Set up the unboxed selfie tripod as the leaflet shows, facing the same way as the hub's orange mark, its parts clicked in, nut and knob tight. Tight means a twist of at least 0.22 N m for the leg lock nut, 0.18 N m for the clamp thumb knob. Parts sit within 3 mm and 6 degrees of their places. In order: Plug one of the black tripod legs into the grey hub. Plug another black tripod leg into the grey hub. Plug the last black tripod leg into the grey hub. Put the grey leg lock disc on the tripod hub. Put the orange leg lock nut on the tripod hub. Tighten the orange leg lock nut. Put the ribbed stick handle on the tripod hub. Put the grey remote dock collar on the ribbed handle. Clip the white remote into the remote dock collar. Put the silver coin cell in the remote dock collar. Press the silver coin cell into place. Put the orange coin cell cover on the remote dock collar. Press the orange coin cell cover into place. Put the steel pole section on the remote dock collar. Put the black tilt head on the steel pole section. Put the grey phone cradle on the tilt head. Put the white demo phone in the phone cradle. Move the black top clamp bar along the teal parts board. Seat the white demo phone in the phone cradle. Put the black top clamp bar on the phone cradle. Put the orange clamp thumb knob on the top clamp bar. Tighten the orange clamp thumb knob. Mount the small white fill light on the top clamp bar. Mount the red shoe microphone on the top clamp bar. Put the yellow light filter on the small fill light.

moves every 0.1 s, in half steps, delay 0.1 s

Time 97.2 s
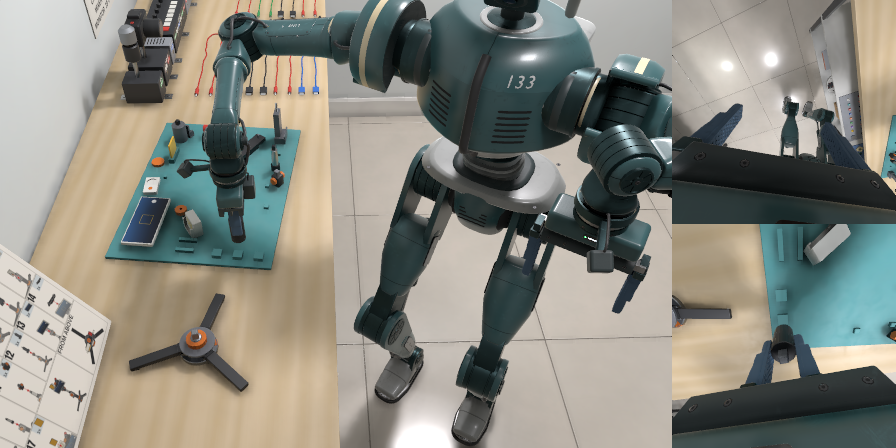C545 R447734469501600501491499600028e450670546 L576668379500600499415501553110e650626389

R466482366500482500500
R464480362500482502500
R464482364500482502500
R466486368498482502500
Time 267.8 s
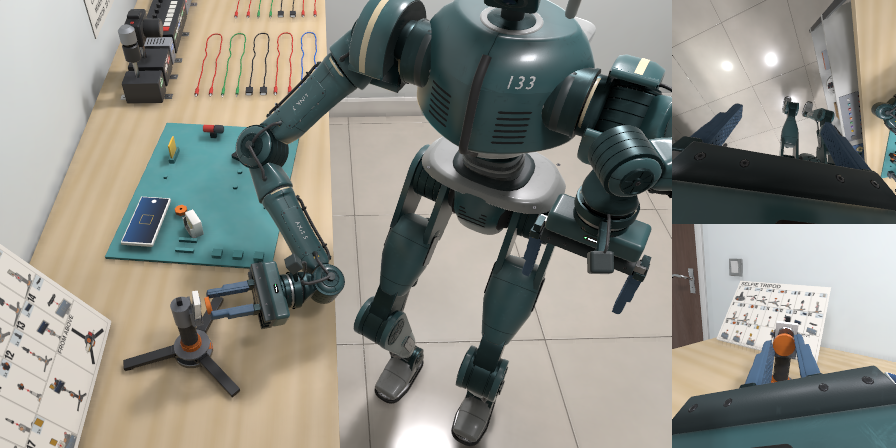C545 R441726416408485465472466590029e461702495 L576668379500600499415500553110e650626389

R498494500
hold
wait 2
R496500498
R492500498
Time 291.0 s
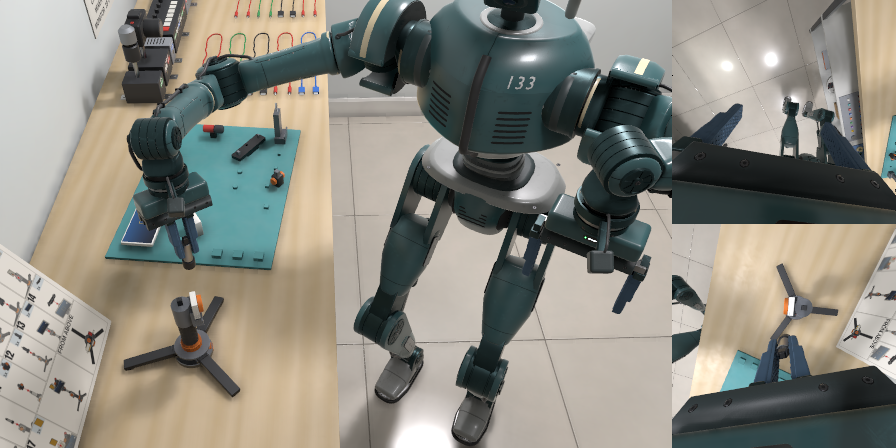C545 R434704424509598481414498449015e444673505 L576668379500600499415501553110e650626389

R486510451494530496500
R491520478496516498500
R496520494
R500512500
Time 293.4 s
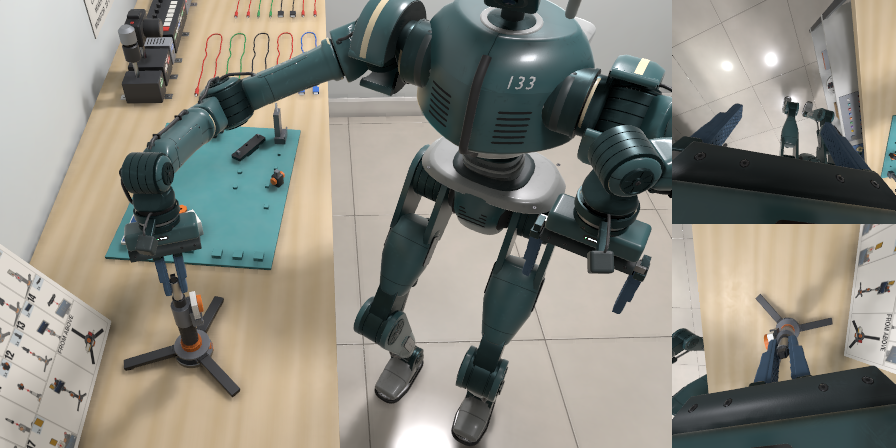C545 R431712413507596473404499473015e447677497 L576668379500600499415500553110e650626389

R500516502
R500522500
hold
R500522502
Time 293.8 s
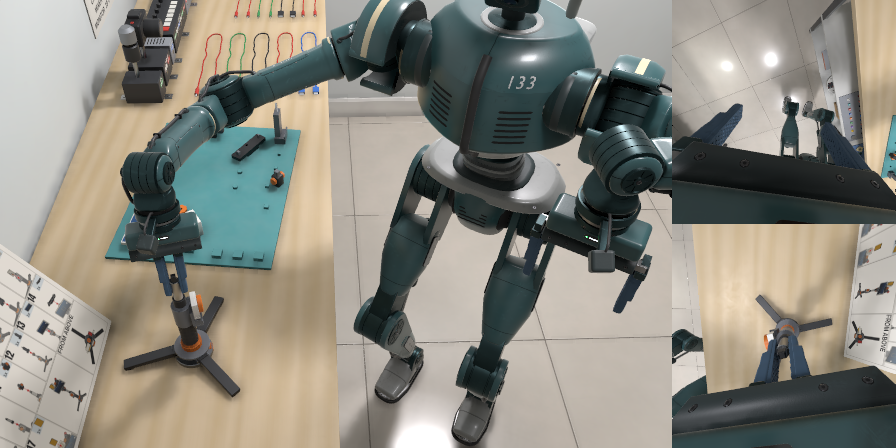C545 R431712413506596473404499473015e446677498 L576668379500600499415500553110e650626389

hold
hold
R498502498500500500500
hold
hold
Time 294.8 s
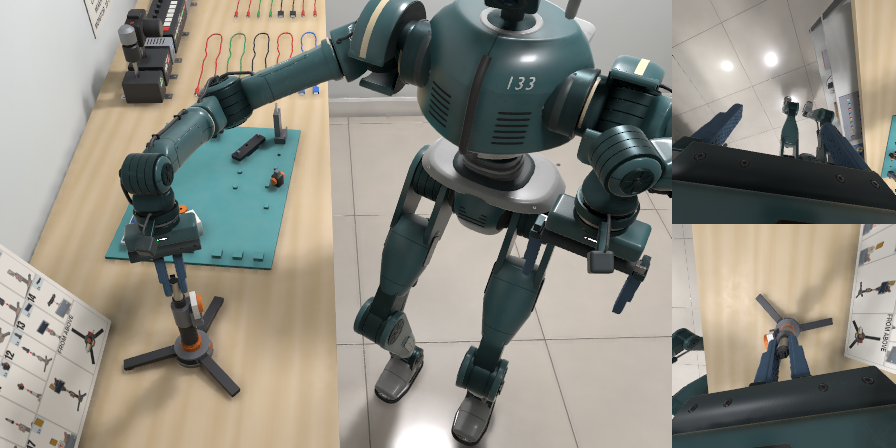C545 R431712413507596473404499473015e446677497 L576668379500600499415500553110e650626389

hold
R500500500500500500513
hold
hold
hold
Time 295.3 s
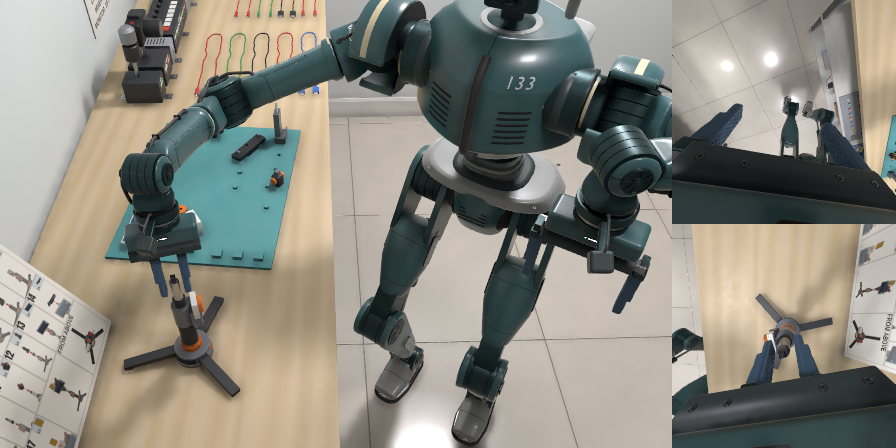C545 R431712413507596473404500473028e446677497 L576668379500600499415500553110e650626389

R500500502
R500502506
R498488510
R495464514
R493450524500494502510
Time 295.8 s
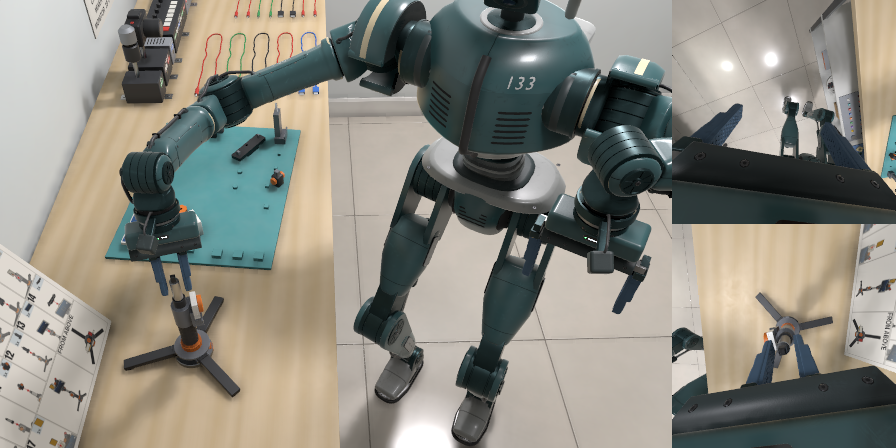C545 R431712414507596473404499473028e446676499 L576668379500600499415500553110e650626389

R490454542500484506500
R485470567499468512500
R482492593499452516500
R483510613499440520500
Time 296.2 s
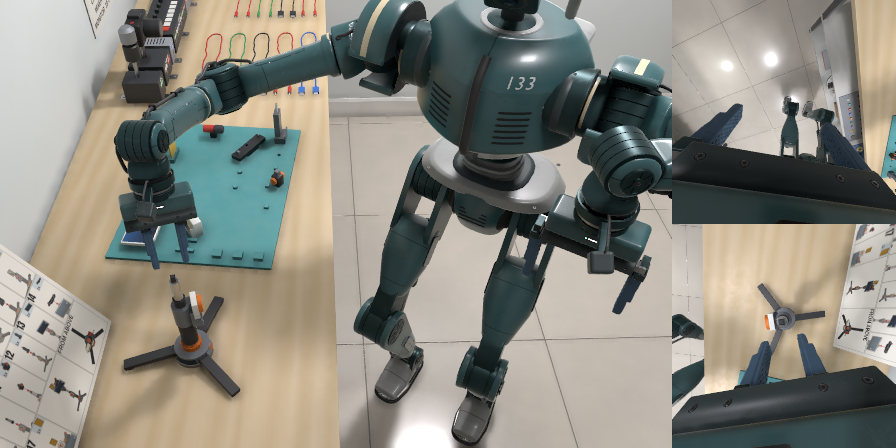C545 R429703423505596474408495462038e444673506 L576668379500600499415500553110e650626389

R488520622501434524500
R496528626501430524500
R506532626503430524500
R514536629503430524500
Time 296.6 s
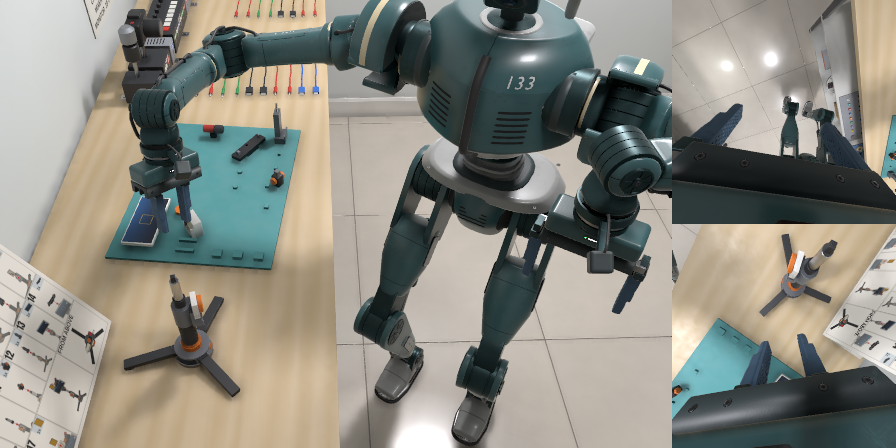C545 R426706448500597475438481424038e445668533 L576668379500600499415500553110e650626389

R524540629505430522500
R534542626507432522500e562384593
R540544622507432520500
R547546618505434520500
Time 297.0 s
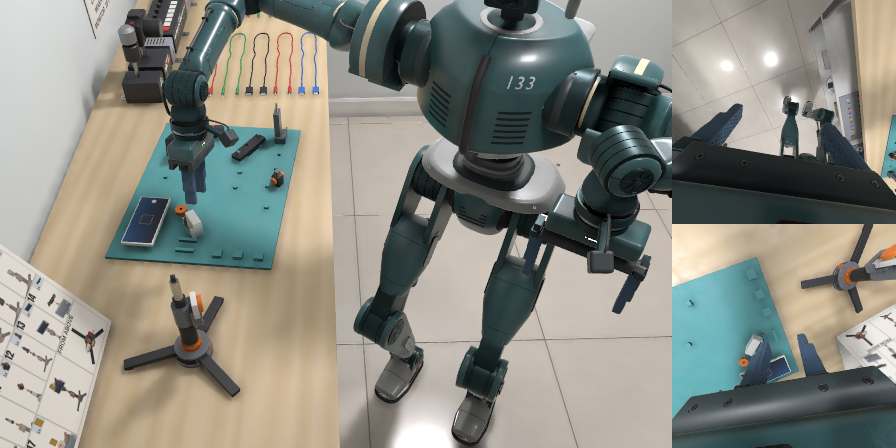C545 R431715475495597477487477404038e455645557 L576668379500600499415500553110e650626389

R553550617507438520500
R561550613509440518500
R565552609509440516500e553446520
R567554605509442516500e545458518
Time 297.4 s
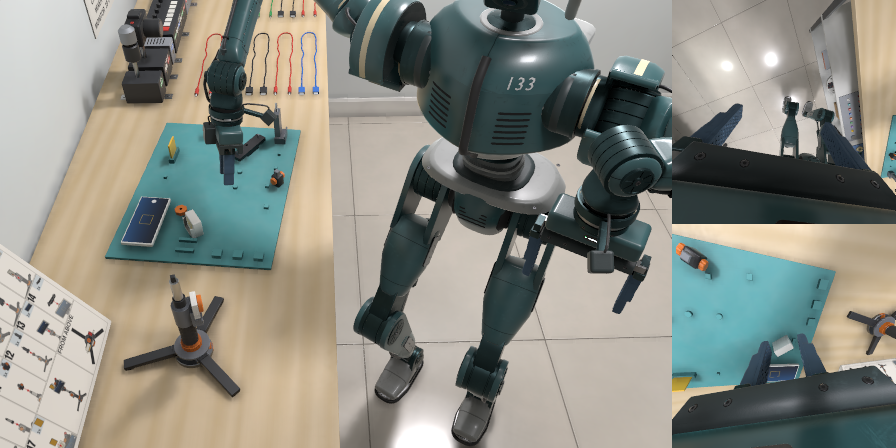C545 R442725500490597479535484408038e470626567 L576668379500600499415500553110e650626389

R569554601509446516500e537474516
R570554591509452514500e533496524
R559550571507462512500e529520531
R540544550506474508500e521528529
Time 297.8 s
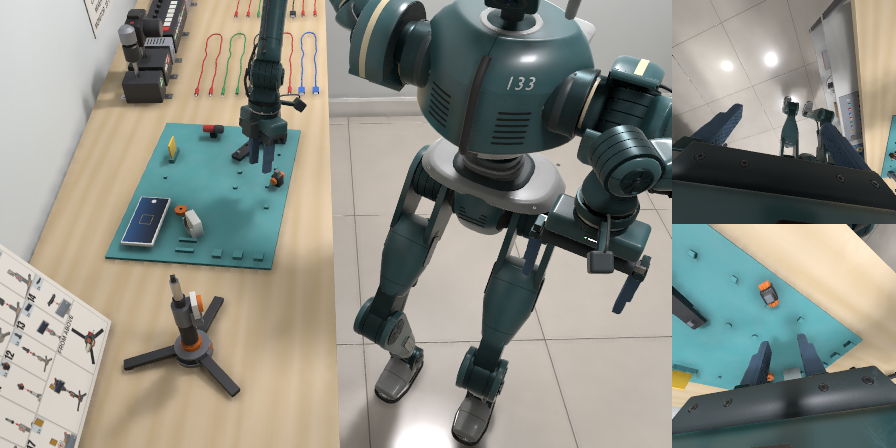C545 R457737522486597480570495429038e478621571 L576668379500600499415500553110e650626389

R521532527504486504500e509526518
R508520510502494500500e500516508
R502508504
hold
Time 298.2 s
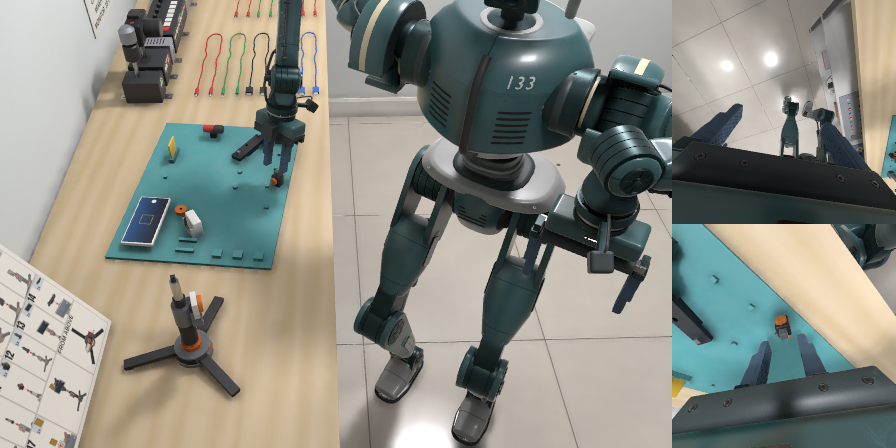C545 R463744528485597480579500438038e481626576 L576668379500600499415500553110e650626389

hold
hold
hold
R500508500500500502500
R500516498498498504500
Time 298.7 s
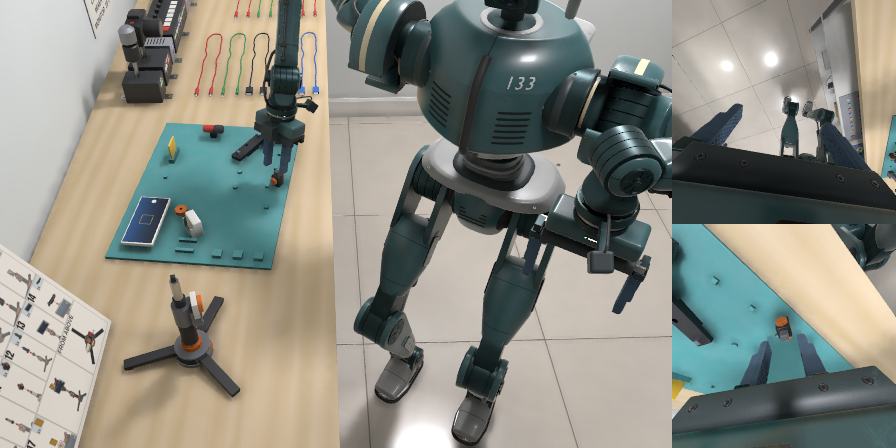C545 R463744529485597480579500438038e481626576 L576668379500600499415500553110e650626389

R498524498494496506500
R498530498494496506500
R500532498496498506500
R500528500
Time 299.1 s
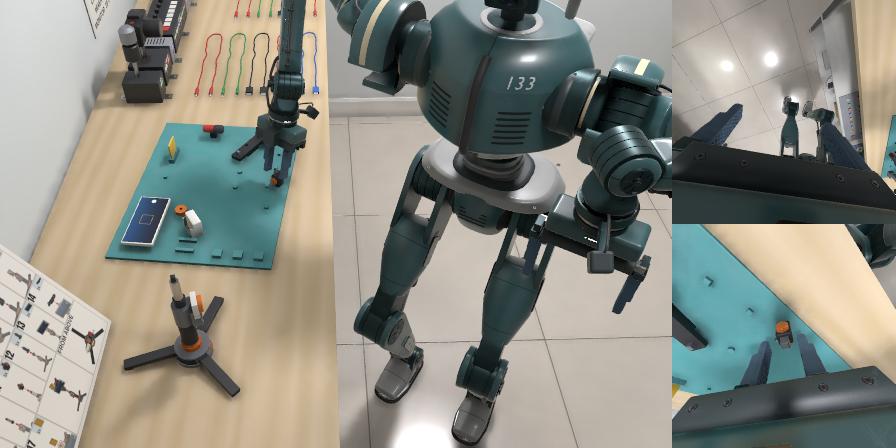C545 R463749528482596477580500440038e483633579 L576668379500600499415500553110e650626389

R502518500
R502512500
hold
hold
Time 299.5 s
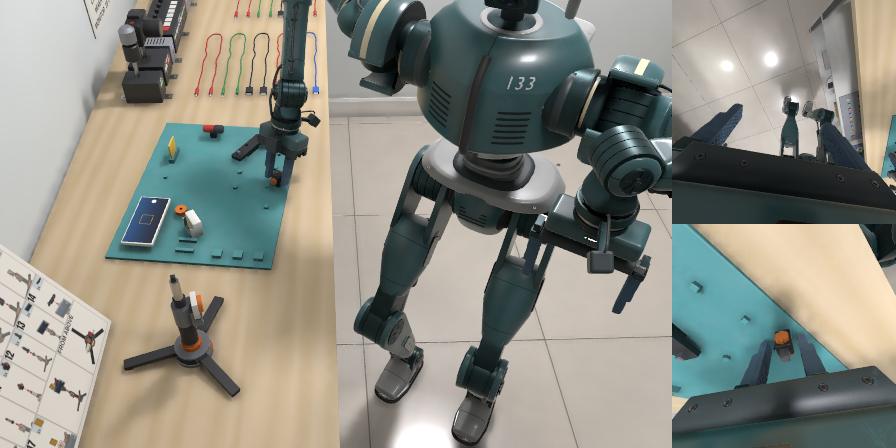C545 R463753528481595476580501440038e483638581 L576668379500600499415500553110e650626389

hold
R500500500500500500462
hold
hold
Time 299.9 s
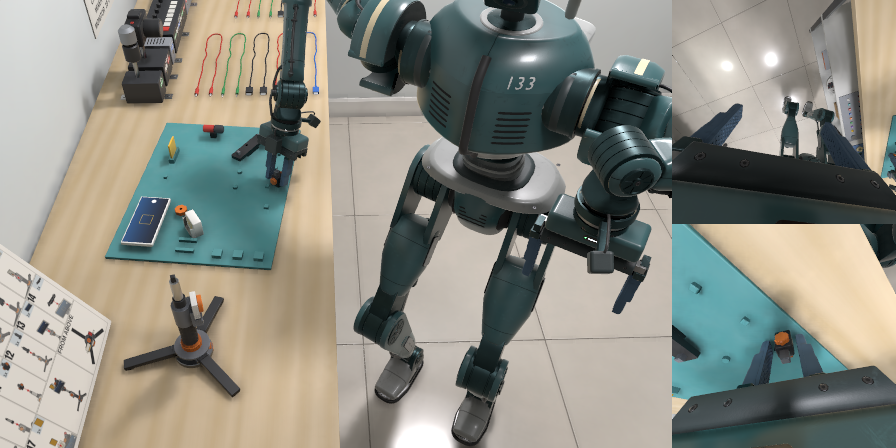C545 R463754528481595476580501440029e483638581 L576668379500600499415500553110e650626389

hold
hold
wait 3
R500490500
R500478498
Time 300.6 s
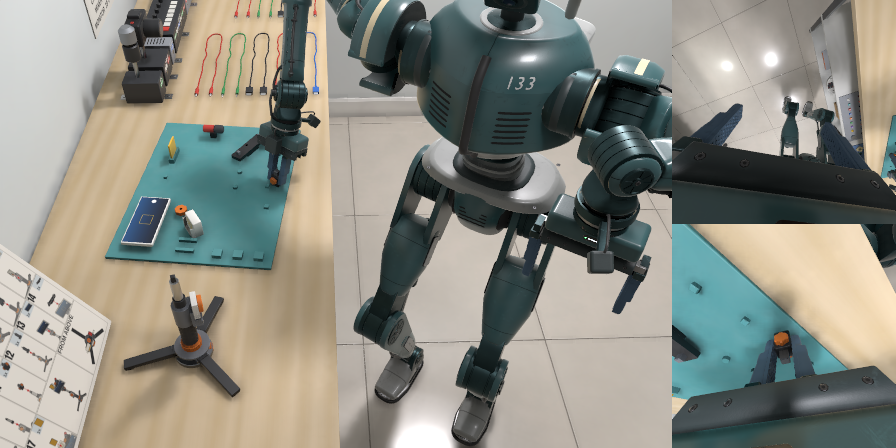C545 R463754528481595476580501440021e483638581 L576668379500600499415500553110e650626389

R497462488500496500500
R493450474500494500500
R484446447502488500500
R476444419502482500500
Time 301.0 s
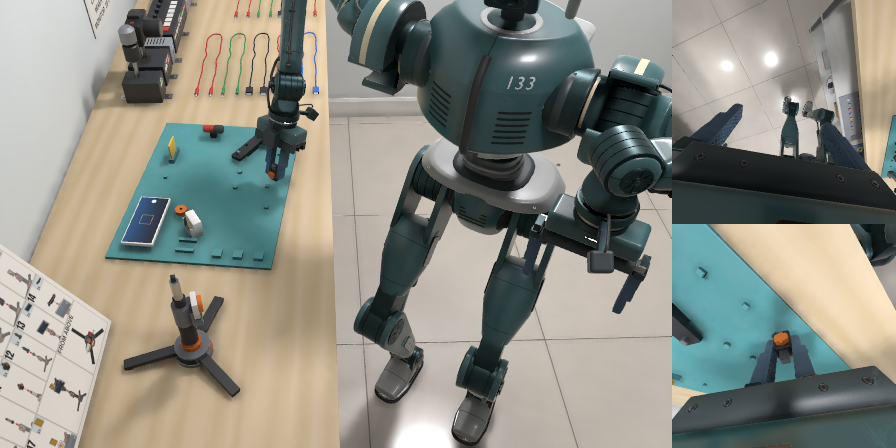C545 R462746526481595476581501442021e482631578 L576668379500600499415501553110e650626389

R473446397502478498500
R469446386502474498500e444496453
R467444382502472498500e450518464
R467444382502474500500
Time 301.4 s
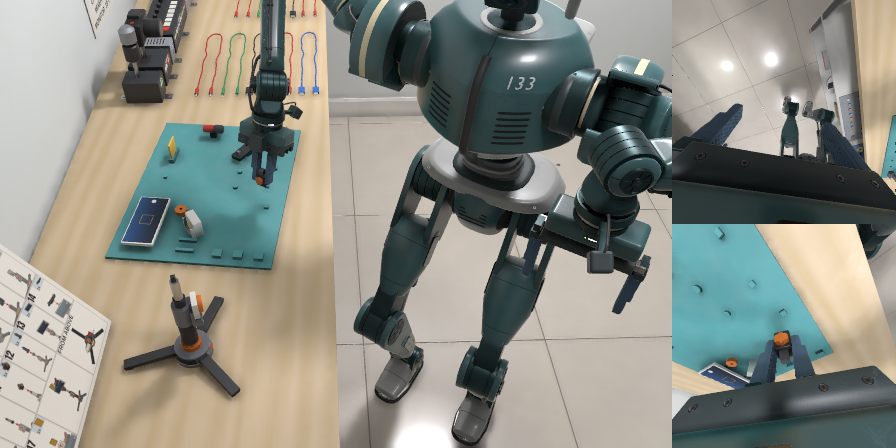C545 R456733503487596476591502458021e469627567 L576668379500600499415501553110e650626389

R467442380502474500500
R465444380500474498500
R465444380500474498500
R467444380500474500500
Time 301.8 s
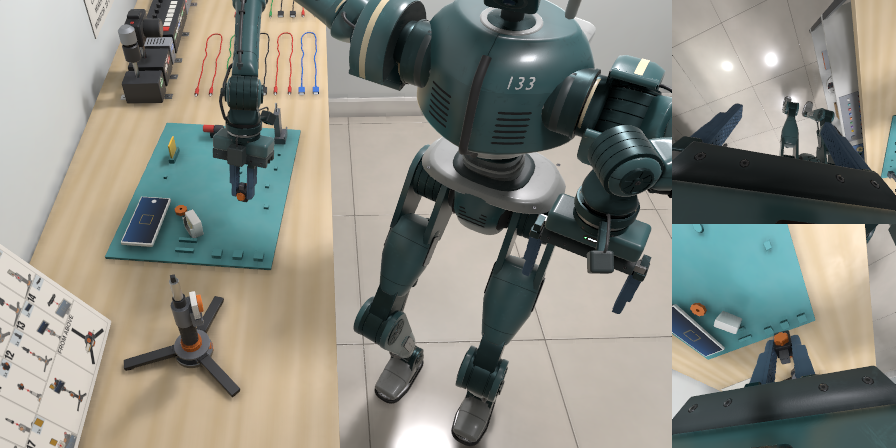C545 R449721477493597476597501477021e456643558 L576668379500600499415501553110e650626389

R467444382500474500500
R467446384500474500500
R467446382500474500500e460598372
R467444380500472500500e470572359
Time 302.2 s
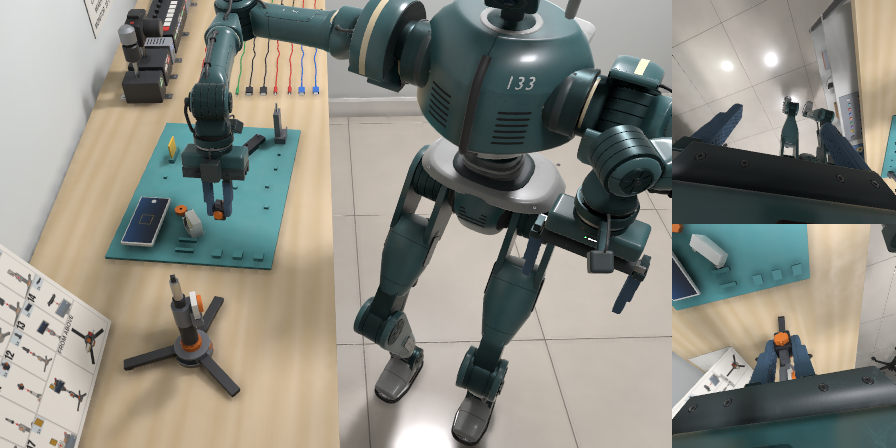C545 R443710455498597475600500494021e448662544 L576668379500600499415501553110e650626389

R467444380500472500500e481540353
R469446382500474500500e491512355
R471452391500476500500
R472462401498478502500
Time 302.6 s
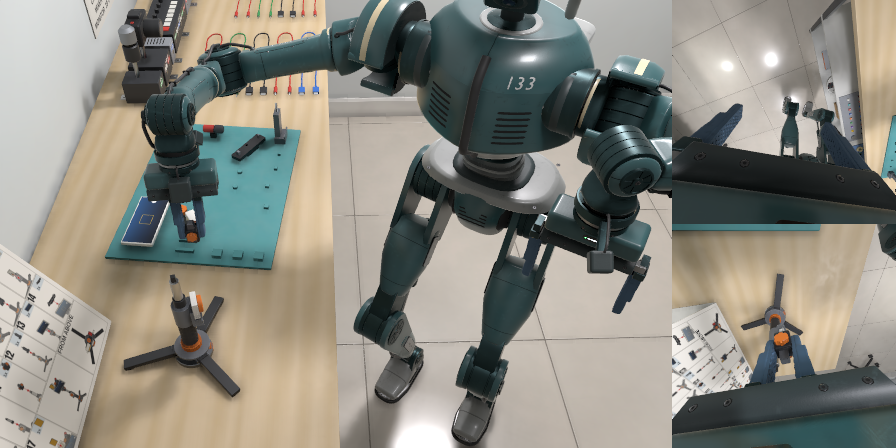C545 R436698430505597475599499515021e443672513 L576668379500600499415501553110e650626389

R479484425498484502500
R484504451498490502500
R489518477
R494518494
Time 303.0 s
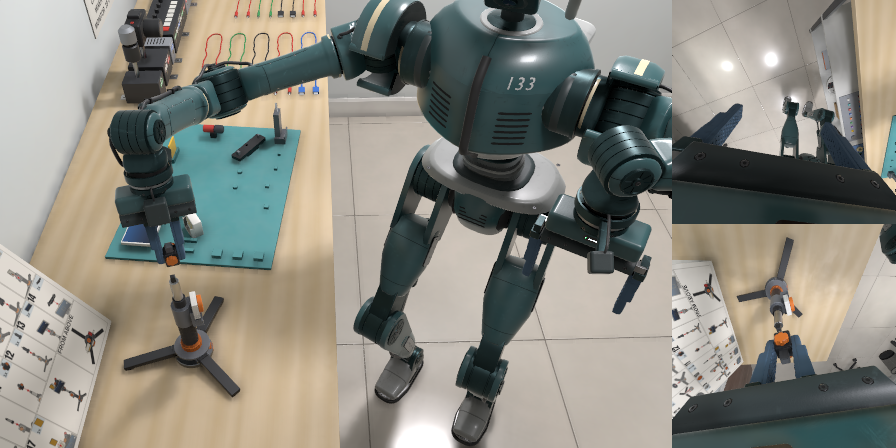C545 R432694413508597476596499527021e445669494 L576668379500600499415501553110e650626389

R498512500500500500500
hold
R500502500
hold
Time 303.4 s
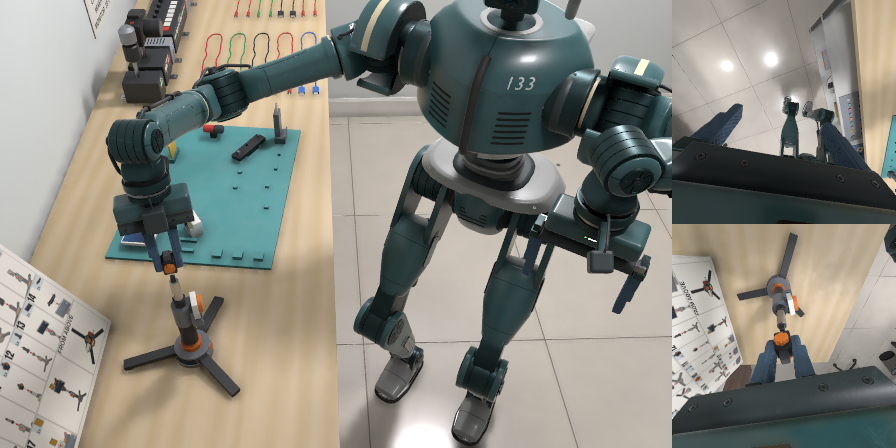C545 R431696412508597475596499528021e446670493 L576668379500600499415500553110e650626389

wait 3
R500502502
R500508504502498500500
R500510504
R500512504502498500500
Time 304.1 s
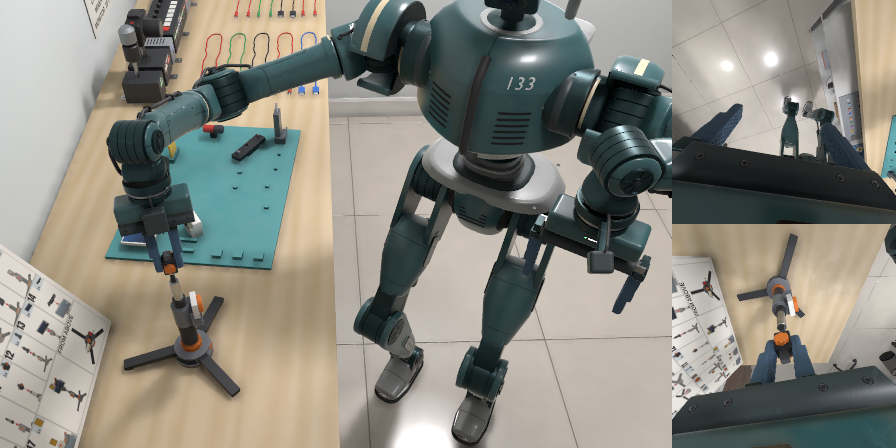C545 R431697413508597476596499529021e445670494 L576668379500600499415500553110e650626389

R500510502502498500500
R500508498
R500508496
R500508496
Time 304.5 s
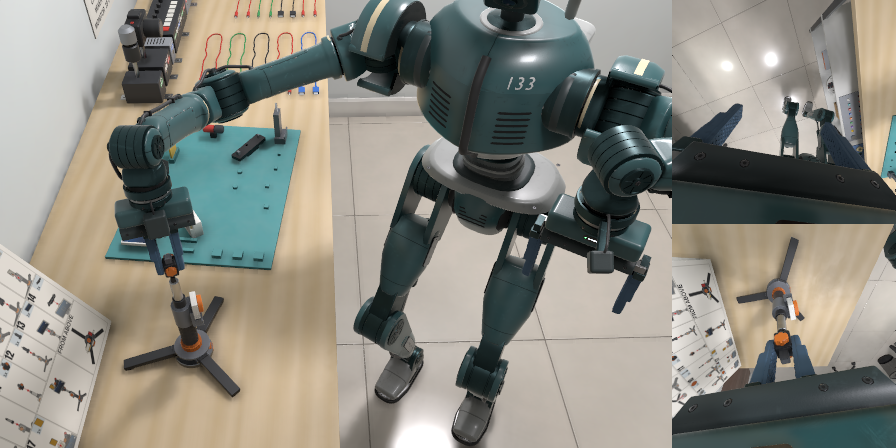C545 R431699413508597477596499529021e446671494 L576668379500600499415500553110e650626389

R500508496
R500510494
R500514496
R500518500
